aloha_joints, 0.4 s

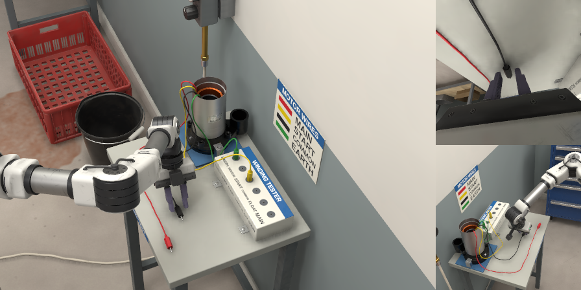R joints 35 105 -112 110 -95 89 -26, 704 26 26, 7 -45 -89, 99 16 -1, 28. Torso joints 616. Camera 549 -1136 1547, 15 66 -74, 98 -19 2
[0.605, 1.824, -1.949, 1.916, -1.655, 1.557, -0.456, 0.26, 0.616]

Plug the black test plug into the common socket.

[0.606, 1.812, -1.969, 1.910, -1.674, 1.547, -0.452, 0.26, 0.616]
